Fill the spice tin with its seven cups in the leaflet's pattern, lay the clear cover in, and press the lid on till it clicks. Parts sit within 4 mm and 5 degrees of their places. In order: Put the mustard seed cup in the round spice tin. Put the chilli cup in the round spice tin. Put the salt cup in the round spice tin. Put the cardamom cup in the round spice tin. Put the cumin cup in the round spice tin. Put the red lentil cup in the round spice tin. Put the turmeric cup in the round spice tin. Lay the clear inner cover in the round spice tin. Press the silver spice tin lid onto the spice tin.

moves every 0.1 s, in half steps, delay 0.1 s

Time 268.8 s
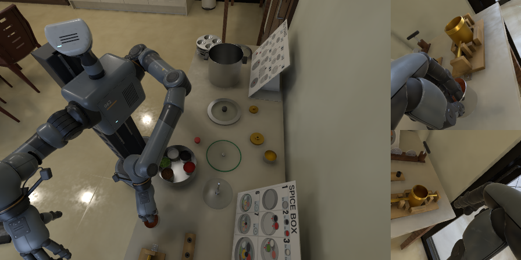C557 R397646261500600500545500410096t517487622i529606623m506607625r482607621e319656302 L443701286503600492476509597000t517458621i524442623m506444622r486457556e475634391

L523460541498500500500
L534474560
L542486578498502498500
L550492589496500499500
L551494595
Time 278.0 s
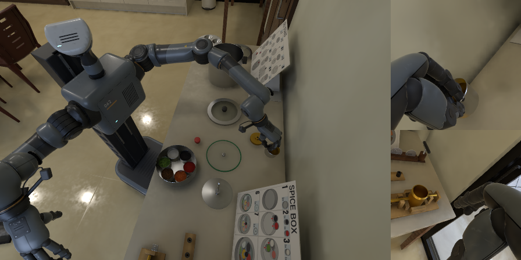C557 R397646261500600500545500410096t517487622i529606623m506607625r482607621e319655302 L570696352508600495416510553000t517458621i524443624m506444623r486457556e502635444

L422486496500506500500t505469483i498518492m500518490
L406492494498506500500e491462534
L396496494500508500500
L392496492500508500500
L392498492500508500500
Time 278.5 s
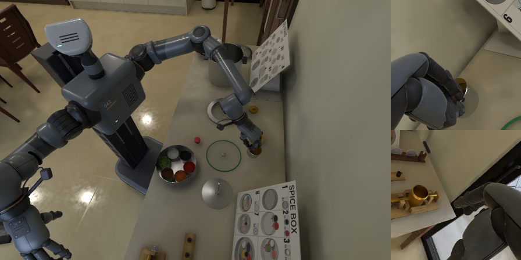C557 R397646261500600500545500410096t517487622i529606623m506607625r482607621e319655302 L547692351509599494419511558000t517458621i524444624m506444623r486457556e500625452

L394498492500508498500
L394498492500508498500
L394496494500508500500
L394496494500508500500
L394498492500508500500
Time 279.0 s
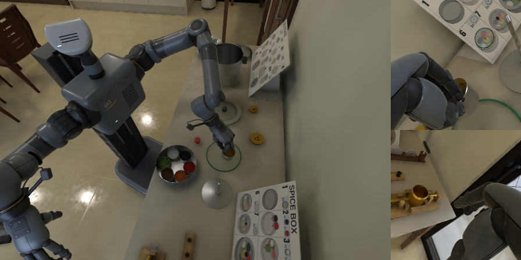C557 R397646261500600500545500410096t517487622i529606623m506607625r482607621e319655302 L518691349510599492424513564000t517458621i524444624m506444623r486457556e498620455

L392498492500508500500e495480479
L394498492500508500500
L394498492500508498500
L394498494500508498500
L396502494500508500500
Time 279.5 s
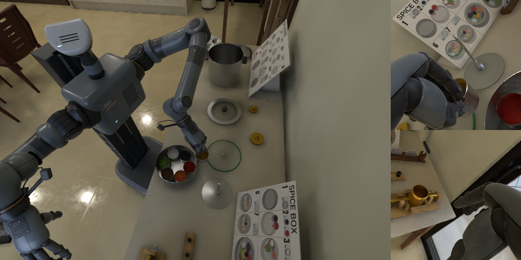C557 R397646261500600500545500410096t517487622i529606623m506607625r482607621e319656302 L489691347511599490429514569000t517458621i524444624m506444623r486457556e497616449

L398506494500508500500
L408512494500506498500
L422516496498506498500
L443520497
L463520498
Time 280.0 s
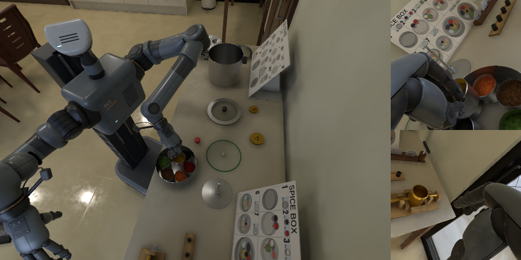C557 R397646261500600500545500410096t517487622i529606623m506607625r482607621e319656302 L464694345511599488434516573000t517458621i524444624m506444623r486457556e496615435

L482512499500502502500
L494504501
L500500502500500500500
hold
Lm500519489
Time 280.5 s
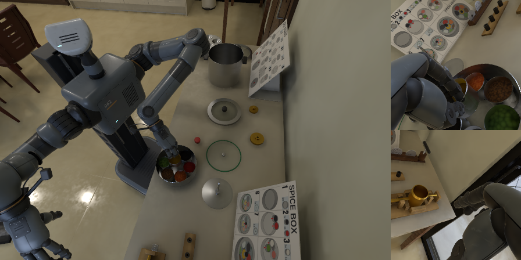C557 R397646261500600500545500410096t517487622i529606623m506607625r482607621e319656302 L461696345510599488434516573000t517458621i524444624m506444623r486457556e495616430

hold
L500502498497498496500
L500506498493496493500
L500516500493496493500
L500524500
L500526500
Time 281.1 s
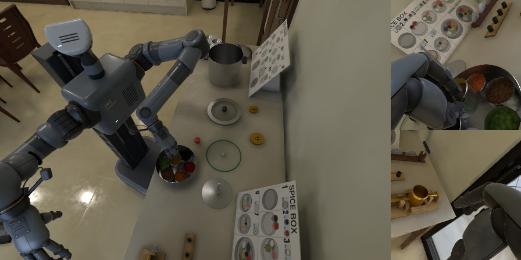C557 R397646261500600500545500410096t517487622i529606623m506607625r482607621e319656302 L461698345514598485433521571000t517458621i524444624m506444623r486457556e495617428

L502526500
L502526502
L500524500
L500524500t504470484
L500526500502498502500
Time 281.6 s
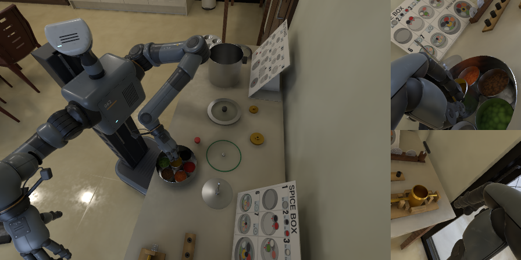C557 R397646261500600500545500410096t517487622i529606623m506607625r482607621e319656302 L461705345515598485433521571000t517458621i524444624m506444623r486457556e495621425

L502522500507498505500
L502514498509500509500
L502510498507500509500
L502508498507500507500t503476488i499514494m500515491
L502506498t501492497i500505498m500505497
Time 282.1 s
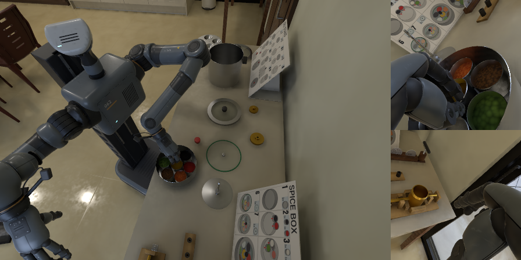C557 R397646261500600500545500410096t517487622i529606623m506607625r482607621e319656302 L461710345510599491432514572000t517458621i524444624m506444623r486457556e496624424

L500504500t500501500i500499500m500499500
Lt500501500i500499500m500499500
Lt500502500i500499500m500499500
Lt500502500i500498500m500499500
Lt500503500m500499499
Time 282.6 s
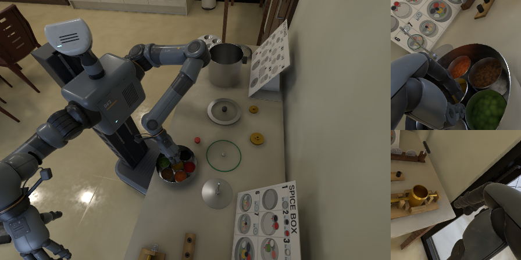C557 R397646261500600500545500410096t517487622i529606623m506607625r482607621e319656302 L462711344508599492431511572002t517460621i525441624m506441624r486457556e496624424

L498496500t499503500
L498492500
L500484502t499503501i500501500
L500480502r500501502
L500486500t500503501i500499500m500499501r500501505
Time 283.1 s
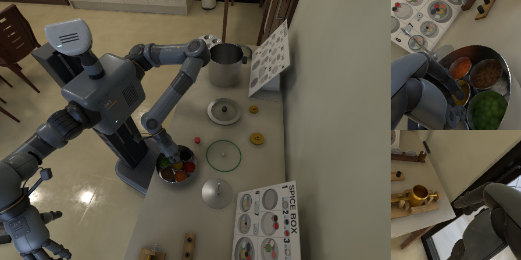C557 R397646261500600500545500410096t517487622i529606623m506607625r482607621e319656302 L461709344508599492431511572006t517463621i525440624m506441623r486457556e496623424

Lt500503501r500501505
Lt500503501m500498501r500501505
Lt500502501r500501505
L500498500t500505501i500496500m500495500r500501505
L504480501t500510501i501491501m500491501
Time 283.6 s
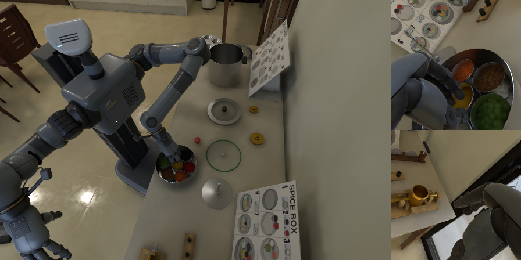C557 R397646261500600500545500410096t517487622i529606623m506607625r482607621e319656302 L461708344508599492431511572011t516467623i525439624m506439624r487459563e496622425

L510462502500502502500
L527460506
L550466510502500502500i500498500m500499500
L577478514503500504500e506484568
L594490516503502504500
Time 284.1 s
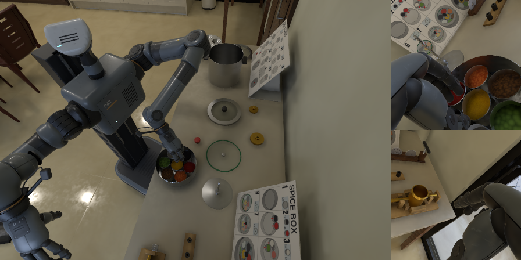C557 R397646261500600500545500410096t517487622i529606623m506607625r482607621e319656302 L468700346507599493432510572030t516476624i526430625m506430625r487460566e497618433

L602498519505502503500
L606500520505500503500
L608500518503500504500
L608502520503502504500
L604502518503502504500
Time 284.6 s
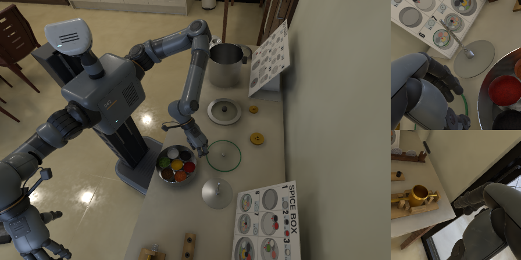C557 R397646261500600500545500410096t517487622i529606623m506607625r482607621e319655302 L495699350504600497432505573030t516477624i526430625m506430625r487460566e498619451

L602502519503500504500
L590508516503500504500
L573518513502502502500
L548536509
L527552504500500500500
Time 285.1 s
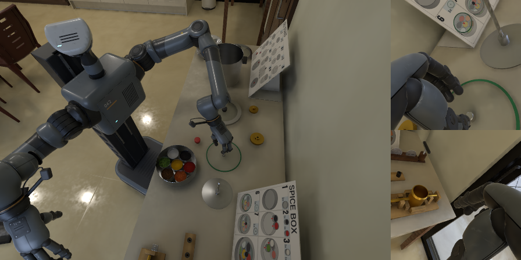C557 R397646261500600500545500410096t517487622i529606623m506607625r482607621e319655302 L520701355500600500433500574030t516477624i526430625m506430625r487460566e498623458

L512554500e506516485
L504544499
L500522498
hold
L500500502
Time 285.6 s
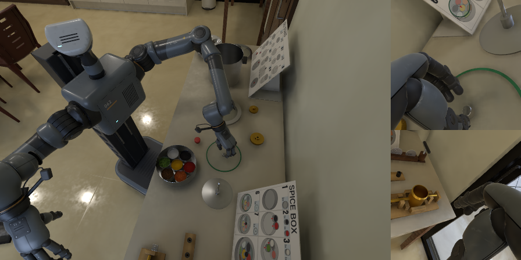C557 R397646261500600500545500410096t517487622i529606623m506607625r482607621e319656302 L524713356500600500433500575030t516477624i526430625m506430625r487460566e500628456

hold
hold
hold
L498510502
L497522505
